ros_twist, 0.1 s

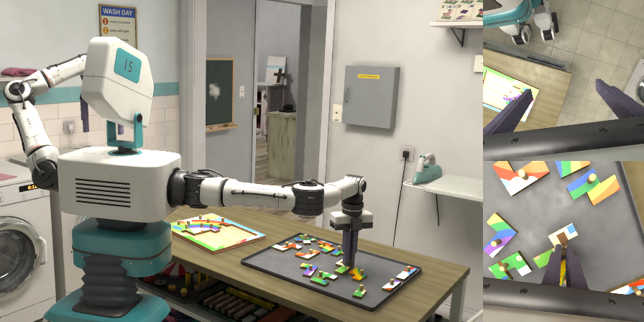R 316 -662 32, 0 0 -100, 47 -88 0, 9. L 356 236 406, 0 0 -100, 0 100 0, 128. Base. Camera -1274 -708 697, 95 25 -21, 26 -97 2

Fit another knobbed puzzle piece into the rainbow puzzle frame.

right_twist: {linear: {x: 0.013, y: 0.077, z: 0.128}, angular: {x: 0.00, y: 0.00, z: -0.26}}
right_gripper: {position: 0.000}
left_twist: {linear: {x: 0.000, y: 0.000, z: 0.000}, angular: {x: 0.00, y: 0.00, z: 0.00}}
left_gripper: {position: 0.128}
cmd_vel: {linear: {x: 0.000, y: 0.000}, angular: {z: 0.00}}
